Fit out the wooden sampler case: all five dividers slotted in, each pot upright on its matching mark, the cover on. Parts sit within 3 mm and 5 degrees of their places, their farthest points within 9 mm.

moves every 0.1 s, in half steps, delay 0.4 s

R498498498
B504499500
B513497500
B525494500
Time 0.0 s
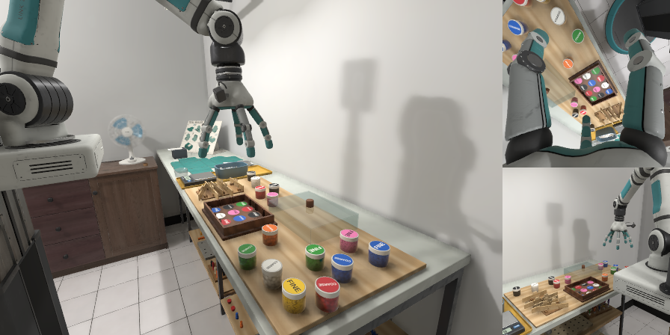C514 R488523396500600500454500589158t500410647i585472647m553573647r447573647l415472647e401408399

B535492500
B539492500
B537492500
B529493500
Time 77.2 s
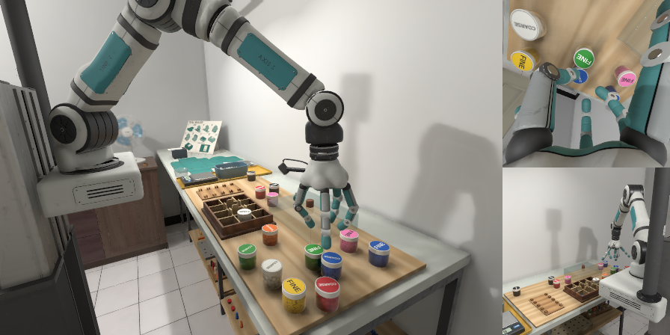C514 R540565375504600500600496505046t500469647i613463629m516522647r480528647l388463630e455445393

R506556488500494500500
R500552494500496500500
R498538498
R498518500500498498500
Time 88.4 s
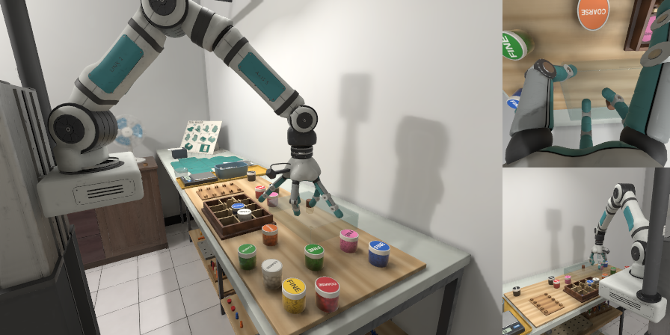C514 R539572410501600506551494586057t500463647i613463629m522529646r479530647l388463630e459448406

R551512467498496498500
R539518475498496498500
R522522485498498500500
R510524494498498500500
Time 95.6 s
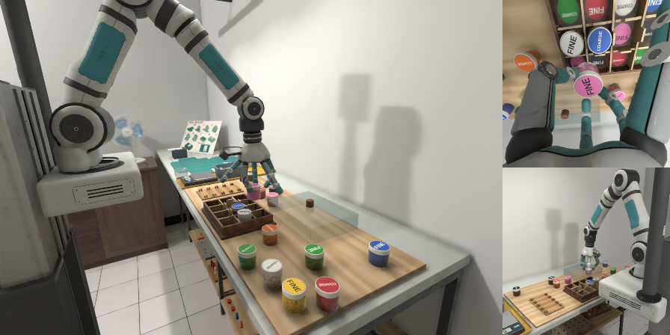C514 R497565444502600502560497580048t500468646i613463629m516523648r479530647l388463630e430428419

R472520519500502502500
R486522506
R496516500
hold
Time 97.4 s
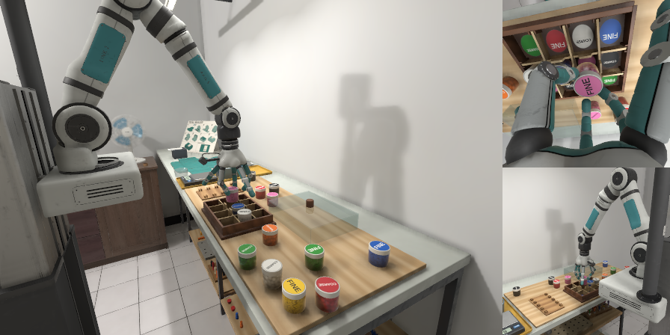C514 R482575456502600502562497578048t500468646i613463629m516523648r479530647l388463630e429429425

R498520498
R500512498
R500504498
hold
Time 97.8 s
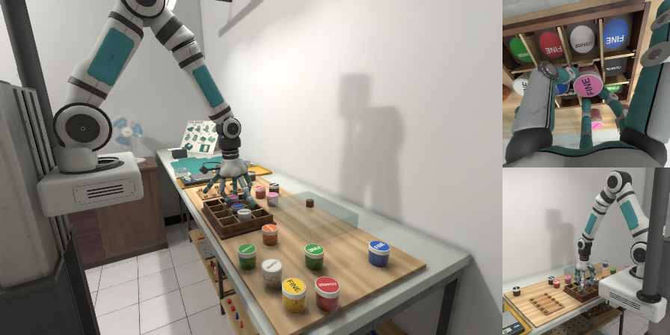C514 R482582455502600502562497578048t500468646i613463629m516523648r479530647l388463630e434432428

hold
R500500498t500501500m499498499
Rt500499500m500499500
Rm501500500r500501500
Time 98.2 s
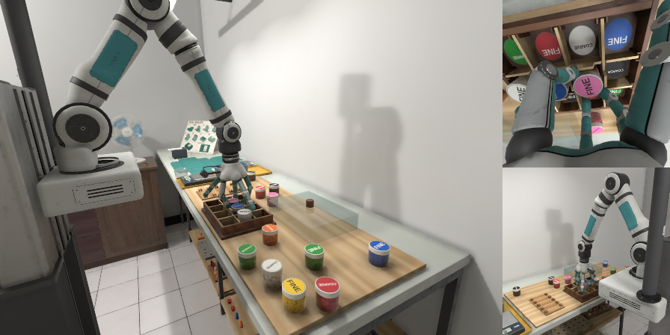C514 R482584456502600502562497578048t500468646i613463629m516523648r479530647l388463630e435433429

R498500498m501501500r499501500
Rt500500499r499502500
R498496498t500499500m501501500r498502500
R500478498t500496500m503504500r497504500
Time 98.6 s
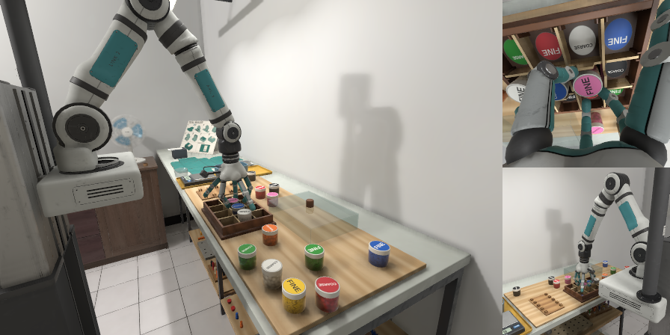C514 R483584456502600502562497578051t500466647i613463629m516524648r479530647l388463630e435433429

R500460496t500496500m504505499r498502500
R502456486502494500500m505506499
R505462474500488500500t500501500m503504499r501498500
R511470458500484500500t500501500m502502499
R516478444500484500500r502497500
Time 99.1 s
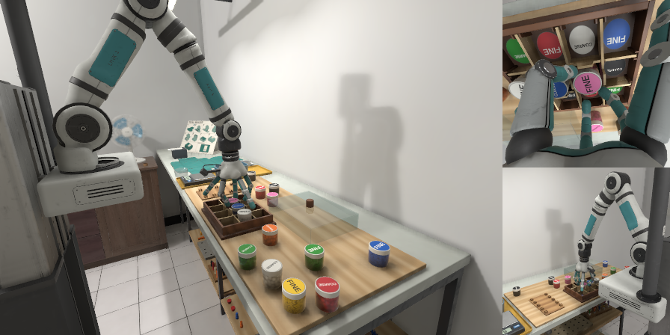C514 R483580456502600502562497578058t500463647i613463629m519527648r476533647l388463630e432431427

R522486423498482500500
R525492407498480500500
R527496399498478500500
R529498395498476500500
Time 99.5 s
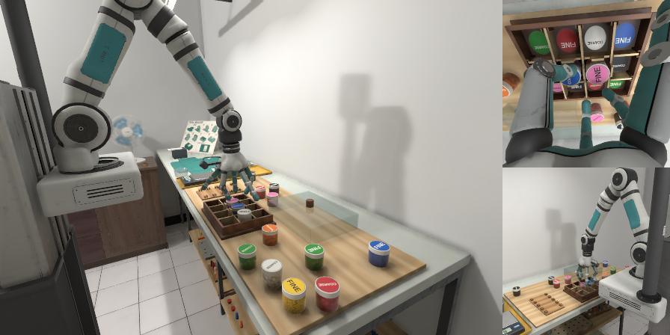C514 R485573447502600503553496585060t500463646i613463629m522530647r477532647l388463630e428428421

R529498395498474500500
R529498395498472500500
R529498395498472500500
R529500395496472500500
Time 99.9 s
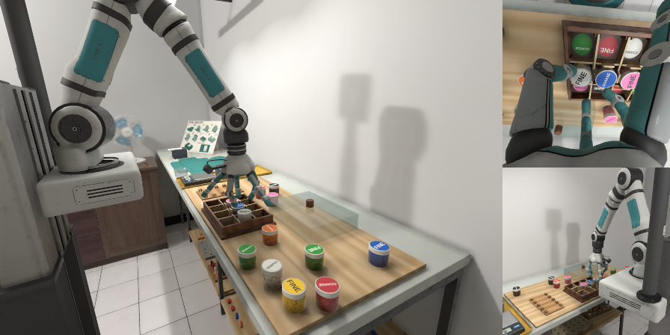C514 R491572426501600503538497592059t500463646i613463629m522531647r478530647l388463630e430428413

R531500395496474500500
R531500395498474500500
R529500397498476500500
R527500401498478498500
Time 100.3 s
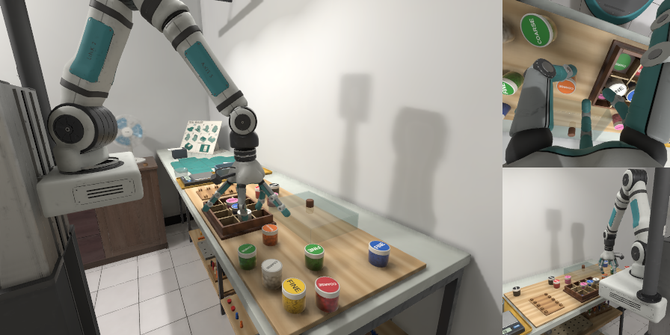C514 R497572404500600502518498598059t500463646i613463629m522531647r478530647l388463630e434429405

R526504409498478498500
R520510421496480500500
R516514438496484500500
R513518454498486498500
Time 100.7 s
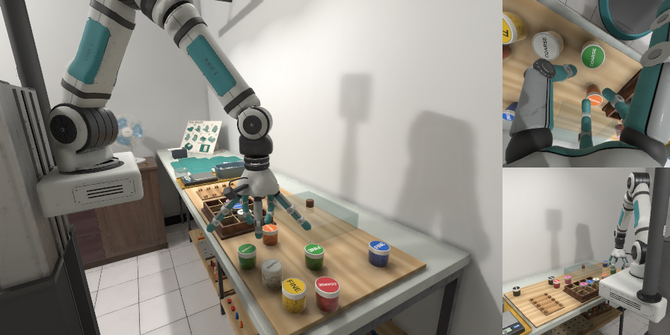C514 R504572379500600502498498600059t500463646i613463629m522531647r478530647l388463630e438432395

R507524472498490498500
R502526488498494500500
R498516498500496500500
R498504500
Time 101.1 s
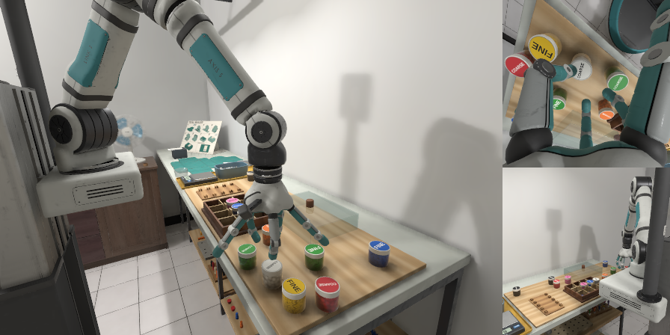C514 R507576367500600501486499599059t500463646i613463629m522531647r478530647l388463630e443437389

hold
hold
hold
hold
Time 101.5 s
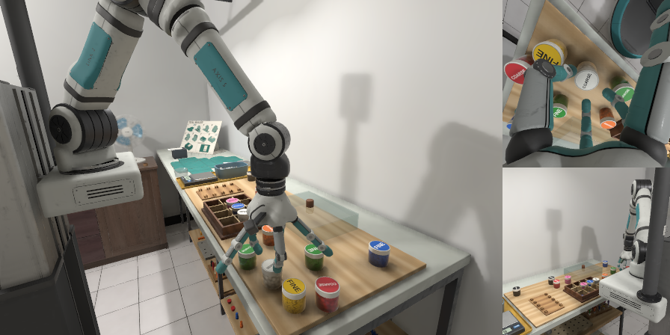C514 R508579365500600500483500599059t500463646i613463629m522531647r478530647l388463630e446439387

R498498502
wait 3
R496518502t500503500m498497500r502497500
R496538502t500505500m497496500r503495500
R498534502m497496500r503495500
R498518500t500505500m497496500r504495500
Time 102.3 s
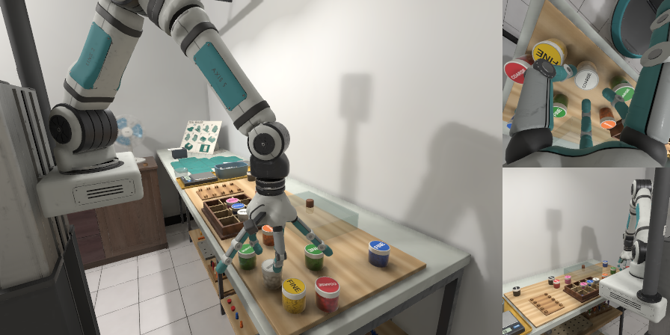C514 R508579365500600500483500599059t500463646i613463629m522531647r478530647l388463630e446439387

Rt500505500m497496500r504495500
R496500500t500505500m497496500r504495500
Rt500499500m497496500r501499500
Rt500502499m499498499r502497498
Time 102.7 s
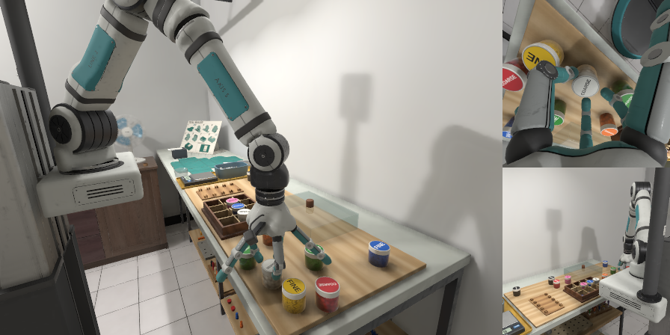C514 R508586366500600500483500599049t500468646i613463629m519527647r481526647l388463630e449442386

Rt500507497i497501503m497496498r504494497l501501501
R500496500t500512495i494502505m495493496r506491495l505502504
R500492500t500512495i494502505m494493496r507491496l507502506
R498488500i494502505l506502505
R496476500i494502505l506502505
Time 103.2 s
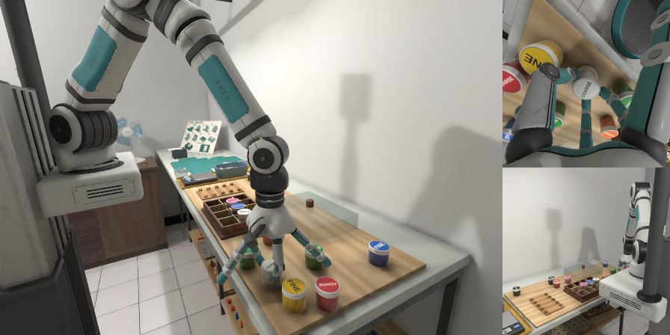C514 R508586366500600500483500599043t500470647i613463629m517523647r483523647l388463630e450442386

R496462500i494502505m495493496l506502505
R496452504500498500500i494502504l506502504
R494452508500496500500i494502504l505502503
R492454514500496500500i494502504l503501502
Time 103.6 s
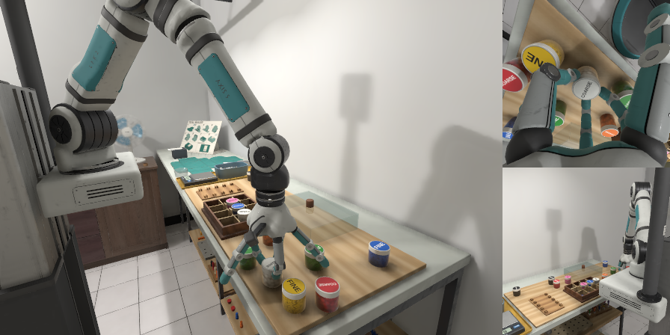C514 R508585366500600500483500599041t500471646i606466635m517523646r483523647l394466635e448441387

R489458520500496500500i493502504m495493497l505501503
R485462526500494500500
R481468533500494500500
R479476541500494500500i497501501l502501501
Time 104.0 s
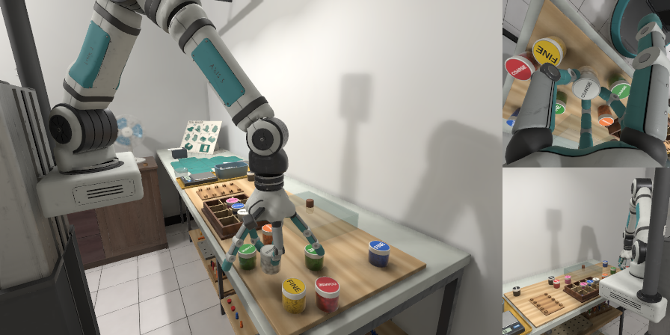C514 R507575367500600500481500598041t500471646i599468640m517523646r483523647l402468641e442436390

R475482547500494500500
R473486553500494500500i497501501l501501500
R470490559500494500500r506491495l502501501
R464494569500492502500
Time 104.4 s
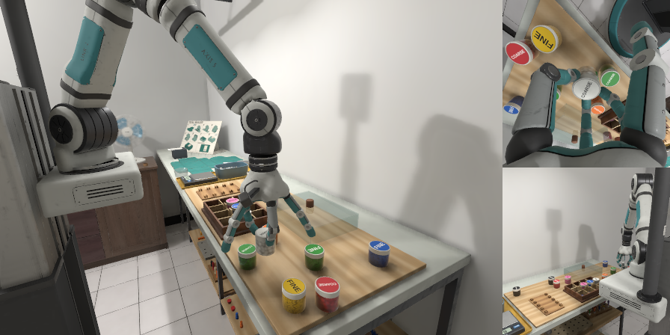C514 R504568373500600500477500597041t500471646i593470644m517523646r484523647l406469643e435431394

R460496579502492502500l503501501
R456498587502492500500
R452498591500492500500
R452498591500492500500
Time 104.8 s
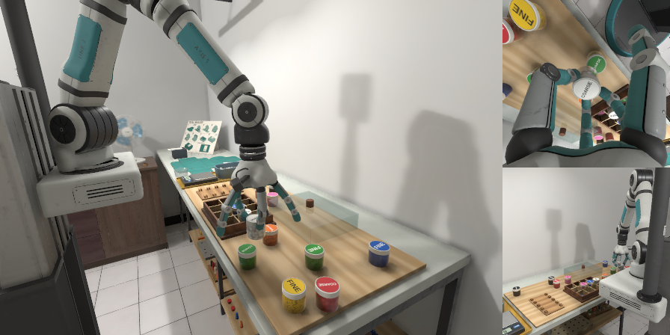C514 R497565388500600499472501596041t500471646i589471645m517523646r484522647l408470644e429427400

R454498591502494500500
R454500591502494500500
R454500591502492500500
R454498591502494500500
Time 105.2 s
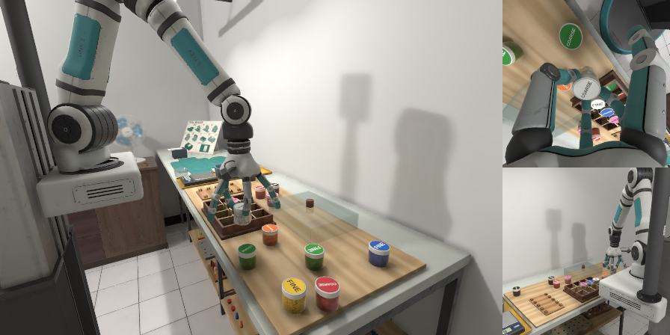C514 R488565408500600499466501594041t500471646i589471645m517523646r484522647l411471645e422424407

R454500589502494502500
R456502587502494502500
R460504581502496500500
R468510567502496500500
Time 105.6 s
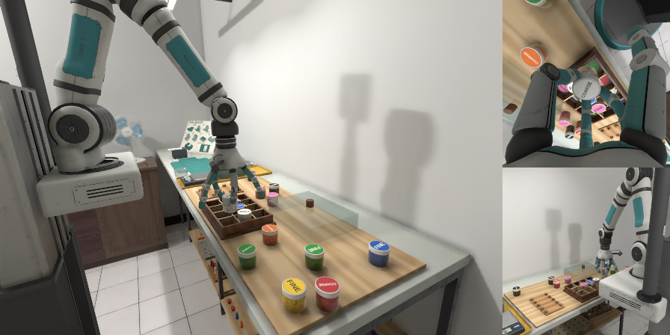C514 R479565426501600499462501592041t500471646i589471645m517523646r484522647l410471645e417423412

R475514549502496502500
R485518528
R492522512502498500500
R498514504
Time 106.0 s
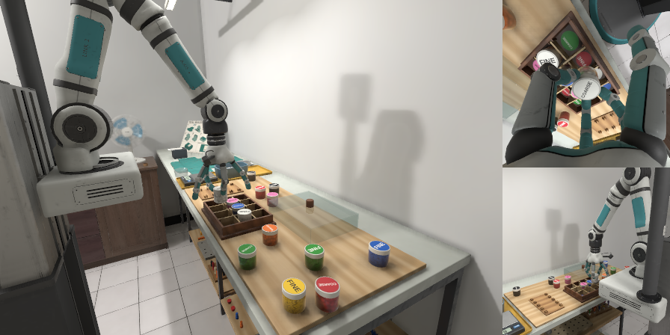C514 R470566444501600499459501591041t500471646i589471645m517523646r484522647l410471645e415423417

R500504500
R500500498
hold
hold
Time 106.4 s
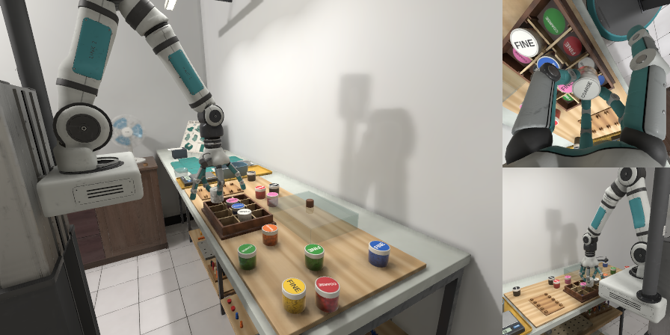C514 R468571450500600500457500590041t500471646i589471645m517523646r484522647l410471645e418424420

hold
hold
hold
R500498494
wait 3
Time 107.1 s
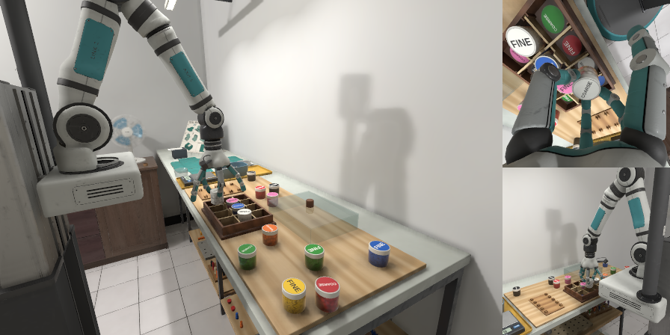C514 R468571451500600500457500590041t500471646i589471645m517523646r484522647l410471645e418425421

R500512498
R500526498r505491496l501500500
R500534498
R500536498
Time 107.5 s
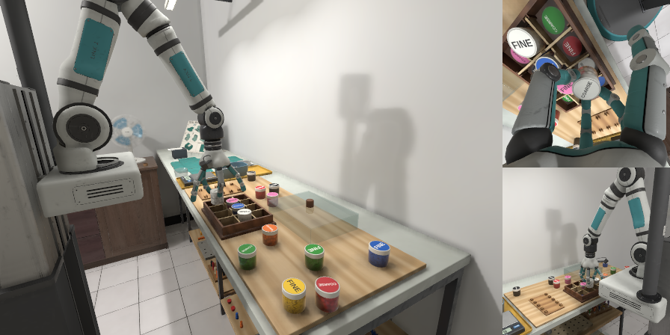C514 R468571450500600500457500590041t500471646i589471645m517523646r484522647l410471645e418424420

R500534496
R500528496
R498520498
R498512498
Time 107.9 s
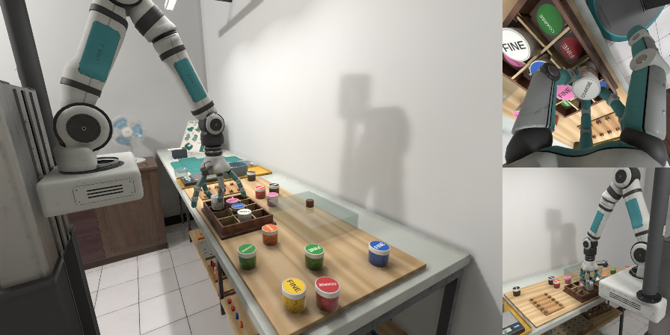C514 R468578450500600500457500590041t500471646i589471645m517523646r483522647l412471645e425427424

hold
hold
R500498498
hold
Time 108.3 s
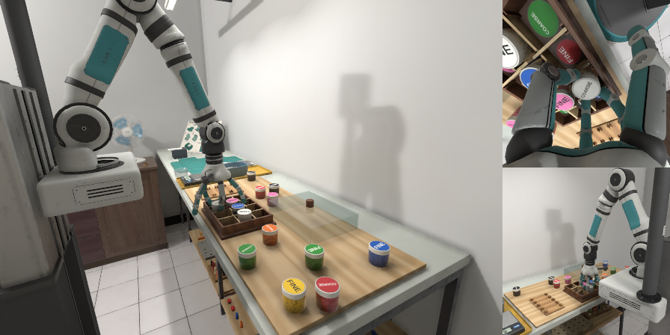C514 R468584450500600500457500590041t500471646i589471645m517523646r483522647l412471645e429430427

Rt500509496m496495497r504493497
R498500498t500503499m499498499r501498499
R498502498t500499500m501500500r500501500
hold
Rt500499500m501501500r500501500
R500500496t500499500r499501500
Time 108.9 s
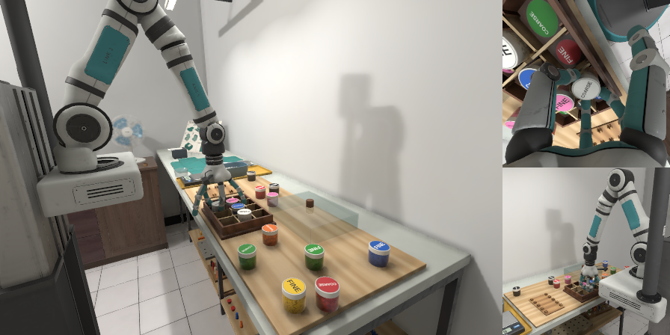C514 R468584450500600500457500590042t500471646i589471645m517524646r483523647l412471645e429430427

R500496496t500497500i503499499m502503500r498503500l497499499
R500478498t500493500i510497495m504505500r495507499l490497495
R500458498500502500500t500495500i513496492m503505500r496506500l487496493
R506452492500508500500i513496492r498504500l487496492
R516458486500512500500i512496491r499501500l488496492
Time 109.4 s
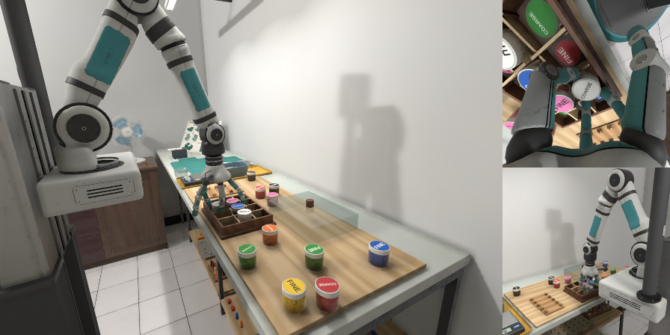C514 R468584450500600500457500590047t500468647i590471644m519525646r482525647l411471645e429430427

R531468477500516500500i510497492l490497492
R547476467500518500500l492497494
R563484458500518500500i504499496
R573490450500520500500i502499498
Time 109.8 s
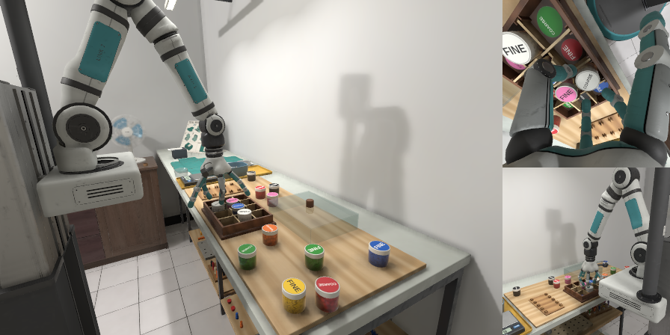C514 R470575449500600500461500592058t500463647i606466635m521530646r478530647l395466636e422426422

R583496444500522500500
R588498440498522500500l499500499
R590498438498524500500
R590498438500526498500
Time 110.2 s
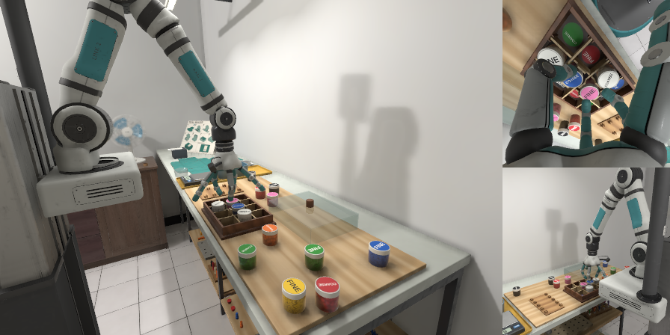C514 R482571440500600500475500597058t500463647i612464630m522530646r478530647l388464630e426427418

R590498438500528498500
R590498440500530498500
R590498440498530498500
R588498438498530500500
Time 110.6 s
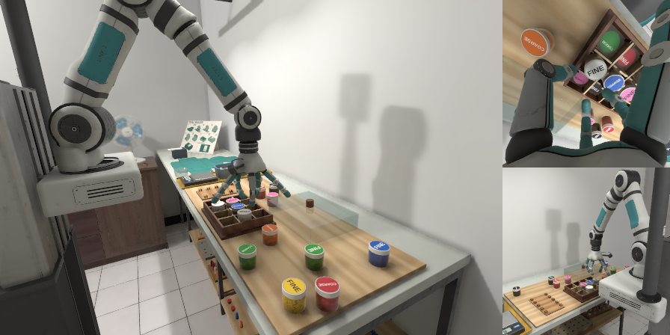C514 R502571427500600500493500600058t500463647i613463629m522530646r478530647l388463629e437431414

R588498440500532500500
R590498440500532498500
R590498440500530498500
R588498440500528498500
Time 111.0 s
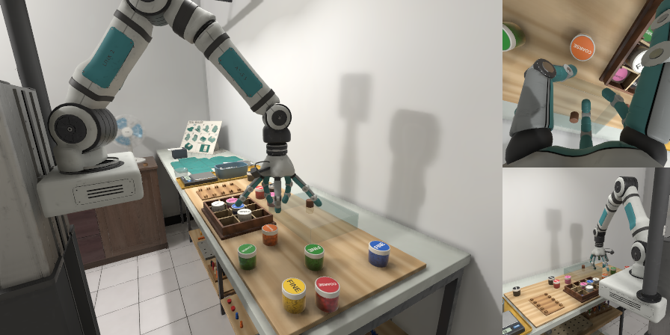C514 R522571413499600500516500599058t500463647i613463629m522530646r478530647l387463629e448438409

R588498440500526498500
R588498440498524498500
R588500442498524498500
R585502446500522498500
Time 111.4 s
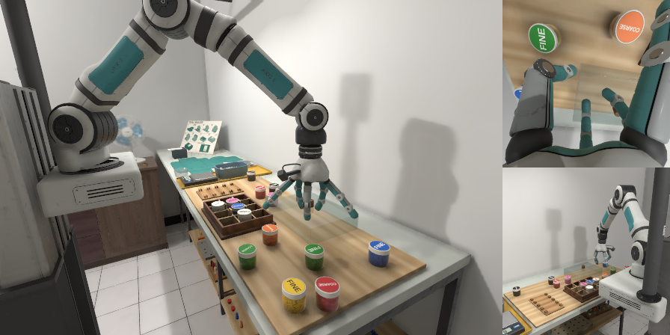C514 R542571400500600500538500592058t500463647i613463629m522530646r478530647l387463629e460449403

R573506452500520498500
R561508458500518498500
R549514467500516498500
R537522475500516498500
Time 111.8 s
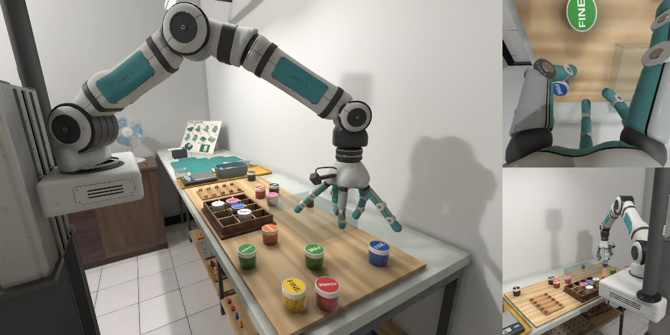C514 R562572387499600500554500584058t500463647i613463629m522530646r478530647l387463629e471464397

R522528485500512498500
R508526494498508498500
R500514500
R498502502
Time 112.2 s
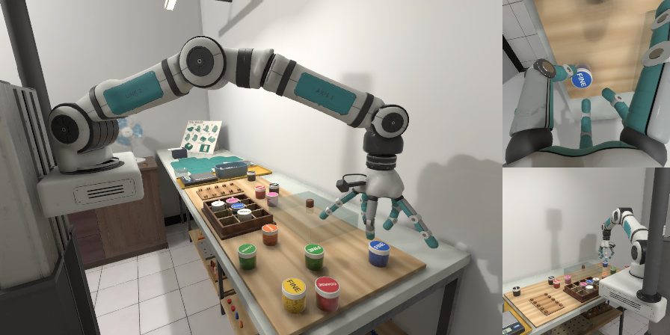C514 R573575379500600500565500576058t500463647i613463629m522530646r478530647l387463629e477480393

R498498502500500500500
hold
hold
hold
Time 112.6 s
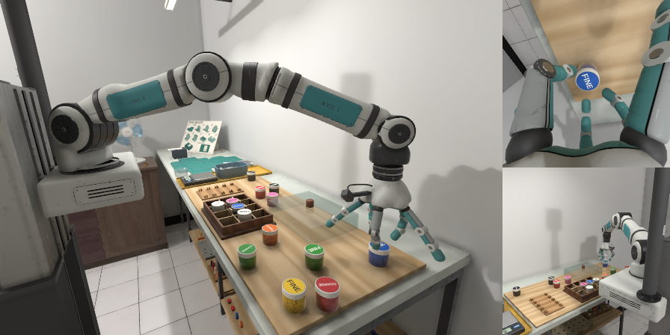C514 R575579378500600499567500574058t500463647i613463629m522530646r478530647l387463629e479484393

hold
R496496502
R494496502
hold
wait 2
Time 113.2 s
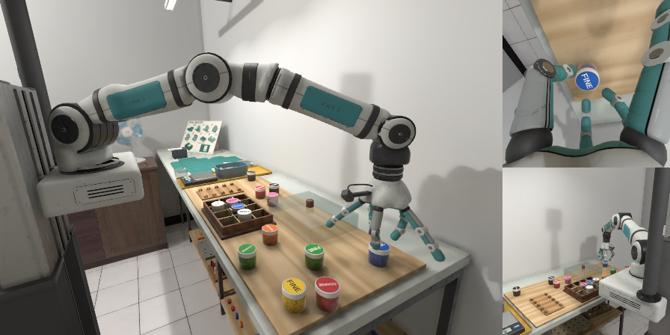C514 R575579378500600500567500574058t500463647i613463629m522530646r478530647l387463629e479485393

R498518502t500503500m499498500r502498500
R500536504t500505500m498496500r503496500
R500532504t500505500m498496500
R498516502t500505500m497497500r503496500
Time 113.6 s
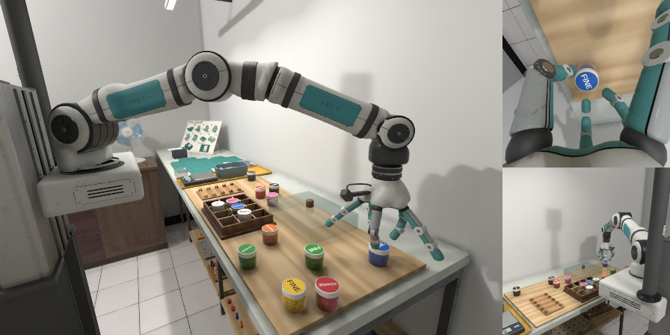C514 R574579379500600500567500574058t500463647i613463629m522530646r478530647l387463629e478484393

R496504500t500505500m497497500r503496500
Rt500505500m497497500r503496500
Rt500501500m497496500r501498500
Rt500501500m500499500
